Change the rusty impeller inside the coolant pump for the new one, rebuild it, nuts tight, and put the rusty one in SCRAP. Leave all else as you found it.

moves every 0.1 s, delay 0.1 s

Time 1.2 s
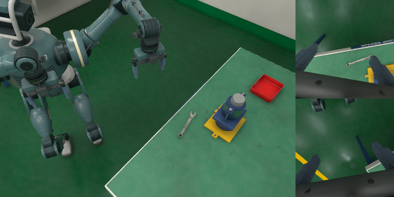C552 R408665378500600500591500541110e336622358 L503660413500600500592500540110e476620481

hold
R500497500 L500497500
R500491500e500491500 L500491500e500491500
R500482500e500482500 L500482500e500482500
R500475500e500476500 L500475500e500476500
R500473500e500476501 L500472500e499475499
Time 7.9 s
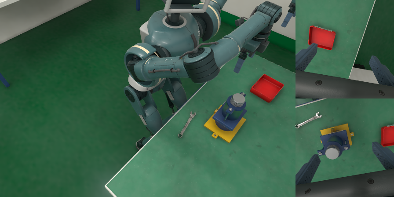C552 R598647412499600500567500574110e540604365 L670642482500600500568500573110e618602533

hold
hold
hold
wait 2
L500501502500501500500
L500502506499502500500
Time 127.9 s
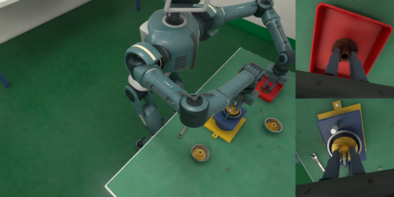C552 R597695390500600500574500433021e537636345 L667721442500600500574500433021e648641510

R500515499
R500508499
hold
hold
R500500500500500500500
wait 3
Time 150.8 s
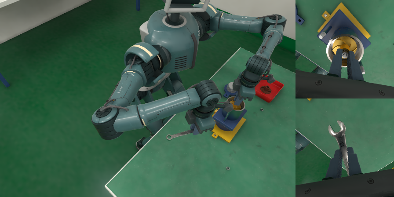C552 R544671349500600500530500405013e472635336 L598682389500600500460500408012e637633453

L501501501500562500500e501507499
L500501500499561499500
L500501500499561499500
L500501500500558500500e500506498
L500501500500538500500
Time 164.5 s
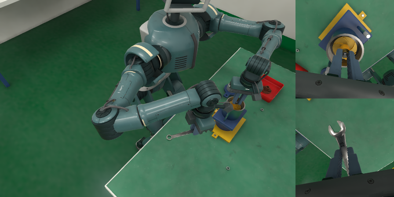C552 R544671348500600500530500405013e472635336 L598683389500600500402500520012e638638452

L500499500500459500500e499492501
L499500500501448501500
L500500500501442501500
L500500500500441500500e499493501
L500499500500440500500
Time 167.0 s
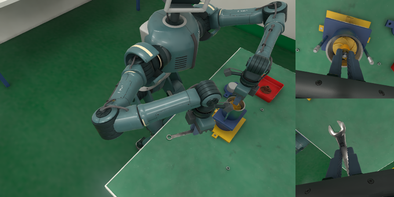C552 R544671349500600500530500405013e472635336 L598682389500600500566500575012e633619455

L500500501500524499500
L500500501500549499500
L500500501500561500500e505513498
L500500501500561500500
L500500500500562500500
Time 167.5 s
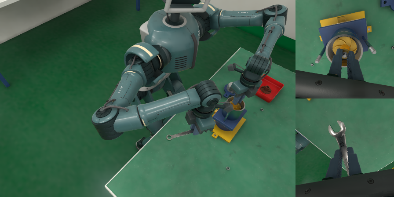C552 R544671348500600500530500405013e472635336 L598682389500600500598500519012e635624455

L500500500500562500500e503510499
L500500500500562499500
L499500501499561499500
L499500501499561500500e503511499
L499500501500562500500
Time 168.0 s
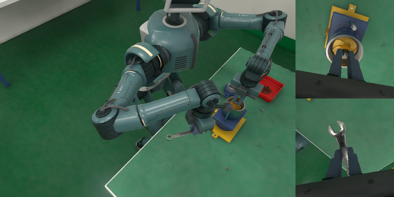C552 R544671348500600500530500405013e472635336 L598682389500600499562499421012e637630454

L499500501500562500500e501507498
L499500501500562500500
L499500501500562500500
L500500501500483500500e500498501
hold
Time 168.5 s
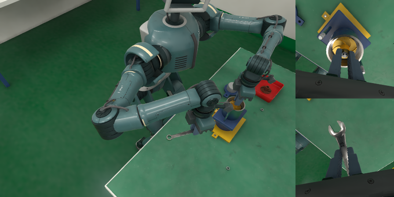C552 R544671348500600500530500405013e472635336 L598682389500600500465500406014e637633453

hold
hold
hold
R512499514500503500500 L500500500500500500510
R524500528500507500500 L500498501500499500509
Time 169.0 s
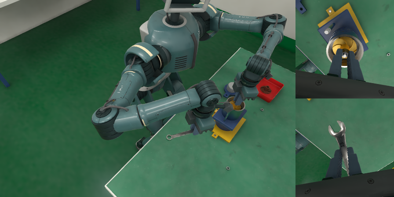C552 R545671349500600500530500405013e474634335 L598682389500600499505499400012e637632454

R535500540500510500500 L503487506500498500500
R539501545500513500500e551481498 L506476514500495500540
R541501548500515500500e556477503 L512478531500490500540
R541500548500516500500 L518490548501485500540
R541500547500515499500 L521498556501482501540e520499555
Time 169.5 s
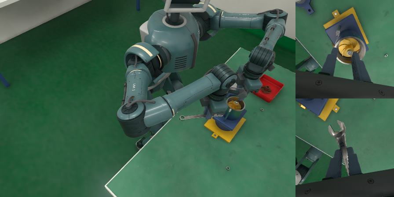C552 R563672370499600499509500400013e500624335 L602675398500600499515499401039e642628465

R541500547500515499500 L521503557501480500533e517502559
R541501547501515499500 L520513554501479500500e513507558
R539503545501514499500 L518524550501479500500
R531509536500511500500 L516536544501479500500
R521515524500507500500 L514544538501480500500
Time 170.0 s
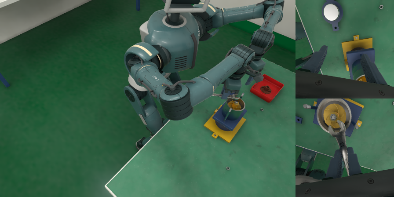C552 R584673394500600500483500401013e528618346 L612681425500600500549500413077e648633493

R511512512 L513548535501481500500
R504505504500501499500 L512548532500482500500
L508544524500486500500
L504537514500491500500e498513515
L502521506
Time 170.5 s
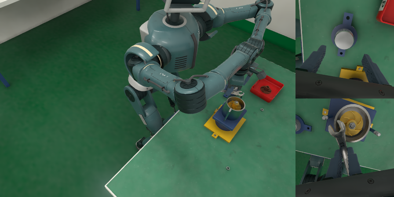C552 R588677399500600499478500402013e532619348 L618705441500600500573500432077e648645510

L501507502
L500500500
hold
hold
hold
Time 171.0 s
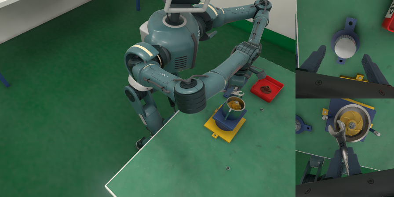C552 R588676399500600499479500402013e532619348 L618709442500600500574500433077e648645510

L500500499
L501500499
hold
hold
hold
R491500491500498500500 L499517500
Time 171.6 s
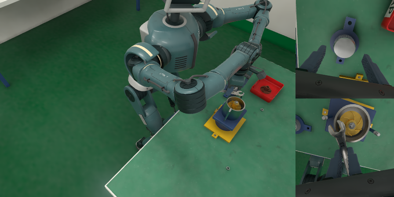C552 R588676399500600499479499402013e532619348 L618709442500600500574500433077e648645510

R483502482500496500500 L499532500
R480507479501496500500 L499532500
R484512484501497501500 L499522499
R490515491500498501500 L500512500
R497514497
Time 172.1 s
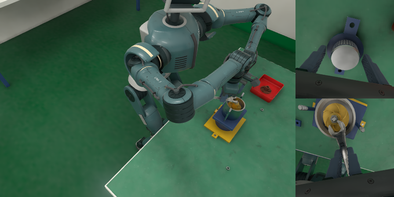C552 R580681391500600500484500401013e523623342 L618721441500600500574500433077e649651508

R500508500
hold
R500500500
L500500500500500500460
L500500500500500500460
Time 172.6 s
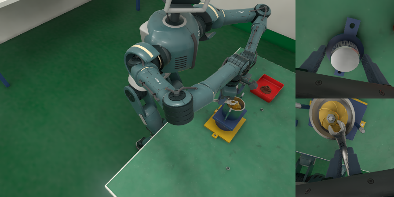C552 R580683391500600500484500401013e523623341 L618721442500600500574500433071e649651508

L500500500500500500460
L500500500500500500460
L500500500500500500460
L500500500500500500490
L500500500500500500490
L500500500500500500490
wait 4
R501500500
R503500500
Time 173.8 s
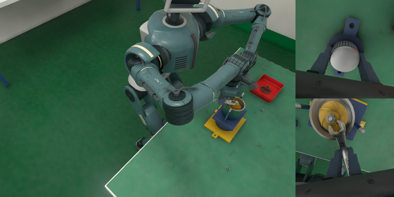C552 R580683391500600500484500401013e523623341 L618721441500600500574500433054e649651508

R505500501
R506500501
R506500500
R505500500
R505500500
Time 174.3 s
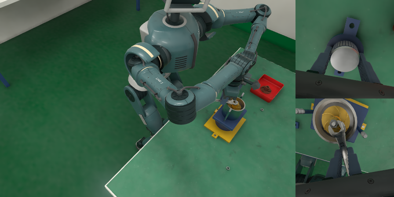C552 R583683391500600500484500401013e525624342 L618721442500600500574500433054e649651508

R506499501
R505499501
hold
R501500500
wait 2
R501500501500502499500
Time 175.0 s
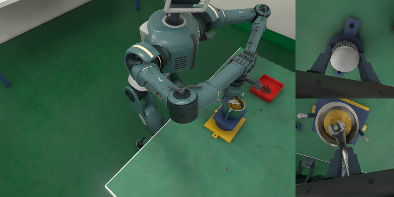C552 R584683391500600500484500401013e527624343 L618721441500600500574500433054e649651508

R501500503500505499500
R501500505500507500500
R501500506500508500500e504494504
R502500507500508500500e504494504
R502500508501508500500e504495504
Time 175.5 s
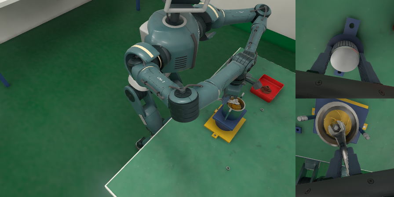C552 R585683393500600499474499403013e528622344 L618721441500600500574500433054e649651508

R503500509501508500500e505497504
R504500510501508499500
R505500511501508499500
R505499511502508499500
R506499512502508499500
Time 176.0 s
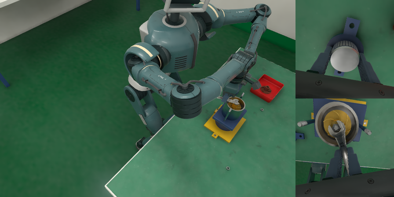C552 R585683394499600498460498408013e530620346 L618721441500600500574500433054e649651508

R507499512502508499500
R508499513502508498500
R509499513502507498500
R510499514503507498500
R511499514503507497500
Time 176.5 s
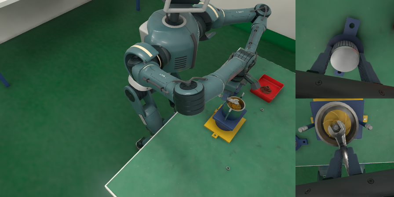C552 R586683396498600497447496415013e532619348 L618721441500600500574500433054e649651508

R511499513503505497500
R511499512
hold
R511499512504501496500
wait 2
R505499505504497496500 L502485502
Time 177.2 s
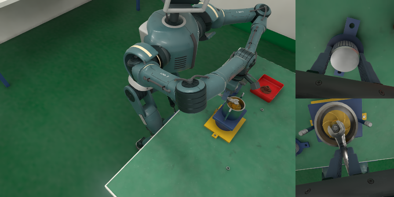C552 R586683397497600496442495419013e533618349 L618721441500600500574500433054e649651508

R499498500504494496500 L503469502
R492493500503495497500 L507452502
R485486503501495498500 L511443503
R474481501500488500500 L517439504
R465481497500479500500 L522440506e493478513
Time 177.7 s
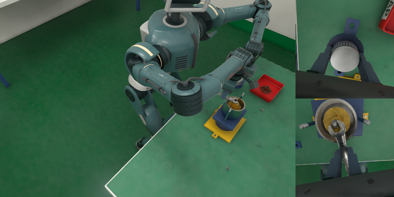C552 R582679397501600499449500414013e526617345 L621701443500600500574500433054e647642514

R459487493500471501500 L525442506501499500500e494480512
R455496493500468501500 L525444506e495483509
R455504493500465501500 L522453506e496487505
R459512493500465501500 L517464504
R469524494500464501500 L509479502
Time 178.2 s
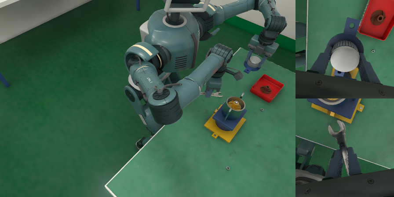C552 R561676394501600500501500400013e508622337 L633674446499600501575501433054e644634518

R480535497500464501500
R490542499500464501500e499525492
R496544499500465500500
R499545500500466500500
R500547500499468500500
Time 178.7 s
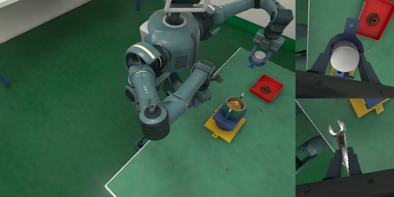C552 R553696393500600500560500420013e507636333 L634670446500600501575501433054e644634517

R500551500499473500500
R500551500500481500500
R500545500500490500500e505524499 L500499500
R500535499e504517501 Le500500500
R500525499
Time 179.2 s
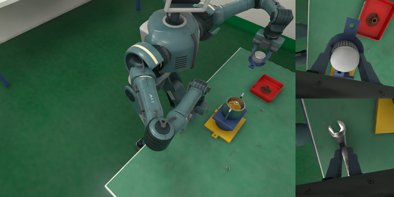C552 R553720393500600500584500447013e511650333 L634670446500600501575501434054e644634517

R500517500500500500500
R500509500
hold
hold
R500501500
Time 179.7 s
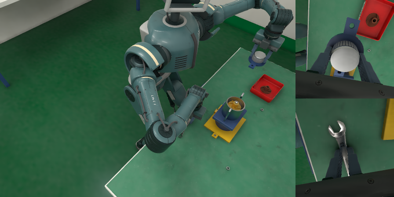C552 R553726393500600500585500447013e511653333 L634670446500600501575501434054e644634517

R500500500
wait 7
R500500500500500500517 L498499498
L490498485
R500498500 L481497469
R500487499500498500500 L472496454
R500475496500495500495 L467496448e504481442
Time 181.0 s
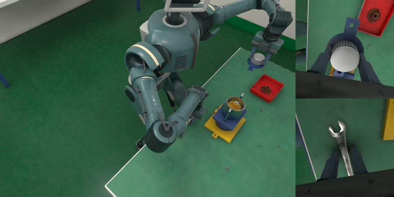C552 R553726393500600500585500447030e511652333 L629670438500600501575501434054e647630505

R503467483500489500500 L465497446499500500500e499482439
R505468469500484500500 L466496445e495486439
R508478455500481500500 L465496445e490488438
R510491447500479500500 L465496444e484488439
R515499445500477500500 L465498445e479490440
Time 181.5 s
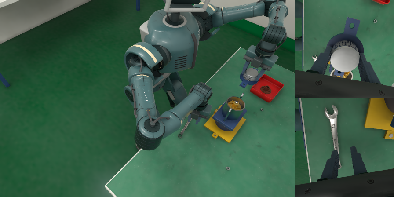C552 R556712378500600500595500469025e496643331 L611668410500600501575500434054e643623473

R522501448500476500500 L467500448e476494445
R530500453500475500500 L476509461e482501460
R535500456500475500500 L486517475e489507474
R539499458499476500500 L495514489e496506489
R540500459499477500500 L499505497e499502497
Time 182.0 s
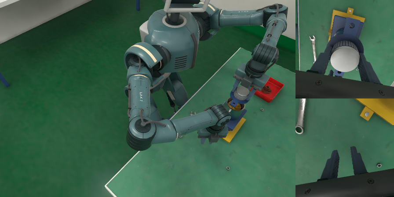C552 R570712353500600501599500511025e500644331 L598673389500600501575500434054e635623454

R540502459499478500500
R538505461499480500500
R529514471500484500500
R517521482500489500500 L500499500
R507518492
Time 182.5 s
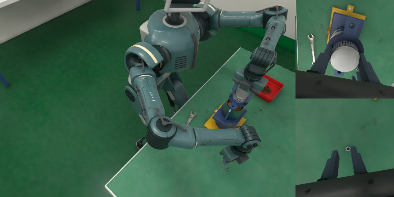C552 R587716334499600501590500543025e514648333 L598673389500600500575500434054e635623454

hold
hold
hold
hold
hold
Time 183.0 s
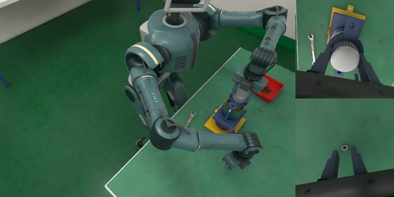C552 R588719333500600500589500545025e514649334 L598673389500600500575500434054e635623454

L499500500
L499501500
L499503500
L500504500
L500505500
L500505500
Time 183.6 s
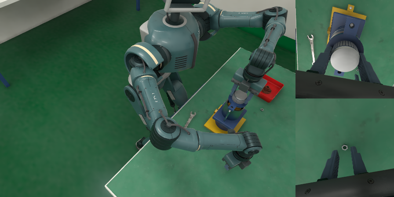C552 R589719333500600500589500545025e514649334 L598675389500600500575500434054e635624454

L500505500
L500504500
L500504500
L500505500
L500505500
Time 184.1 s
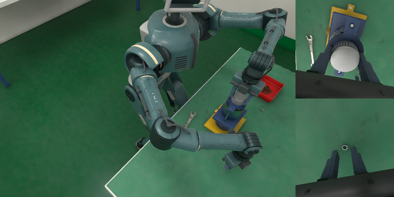C552 R588719333500600500589500545025e514649334 L598678389500600500575500434054e635626454

L500505500
L500504500
L500504500
L500502501
hold
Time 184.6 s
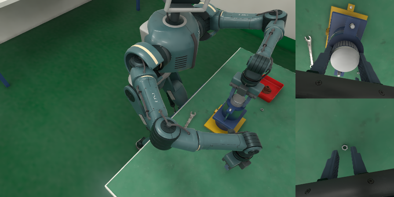C552 R588719333500600500589500545025e514649334 L598680389500600500575500434054e636627454

hold
L500499500
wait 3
R500509500 L500499500500500500522
R500517500 L500498500
R500519500 L500486500
R500514500 L503474501500497500463
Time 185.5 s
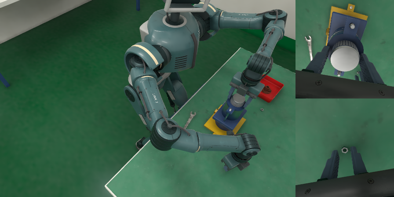C552 R589724333500600500589500545025e515651334 L598678389500600500575500434072e636626454

R500508500 L518474507500488500500
R500503500499500499475 L536483514500478500500
L547492518500471500500e514496532
R500500500500500500500 L549500519501468500500e513498532
L547509517501466500500e512503529
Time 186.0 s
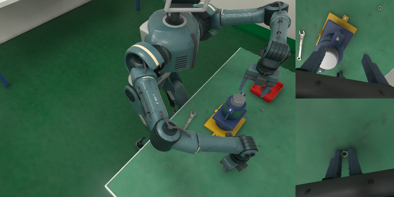C552 R589726333500600500589500545012e515652334 L615671396500600500594500467072e640623466

L544519516500465500500e512509526
L538529514500464500500e511513522
L532536513500464500500e509514518
L527540511501464500500
L527542511500464500500
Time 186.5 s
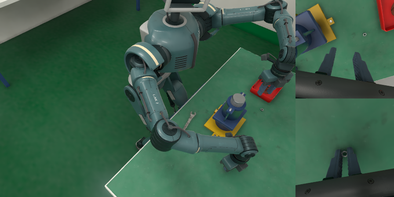C552 R589726333500600500589500545012e515652334 L634685403499600500595500530027e646629476

L527543510500464500500
L527543511500465500500
L526544510500467499500e504515507
L525545510500469499500
L517541507500476500500
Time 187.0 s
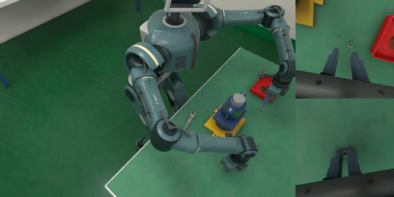C552 R589726333500600500589500545012e515652334 L648708408500600500560500580026e649639481

L510536504500484500500
L504522501500492500500
hold
hold
hold
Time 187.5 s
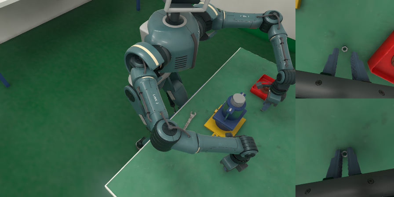C552 R589726333500600500589500545012e515652334 L651718409500600500548500588026e649644481

R500486500500496500500 L500508500
R500471502500492500500 L499516500
R501458507500485500500 L499518501
R500454513500480501500 L499514500
R500453521500476500500 L500508500
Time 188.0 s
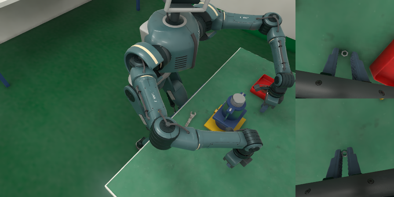C552 R589711336500600500579500562012e514646333 L651724409500600500548500588026e649647480

R499456527500474500500 L500503500500500500474
R499459531500472500500
R500460532500472501500
R500460532500472501500e506479505
R500461532501472501500e507479506
